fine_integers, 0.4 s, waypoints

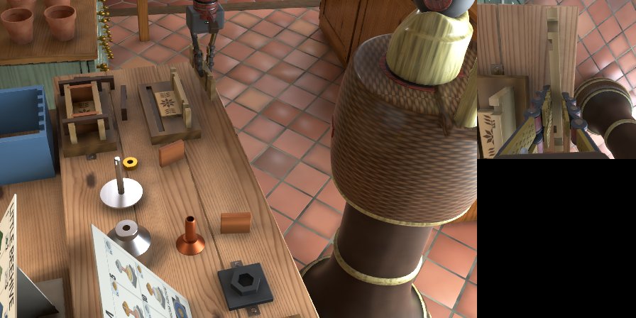R 554 -227 77, 1 0 -100, -90 -44 -1, 13. Base. Camera 362 1116 941, 4 -75 -66, -99 -10 5
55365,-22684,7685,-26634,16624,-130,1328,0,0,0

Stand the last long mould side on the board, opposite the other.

55774,-22225,12190,-29526,10545,-55,42,0,1,0
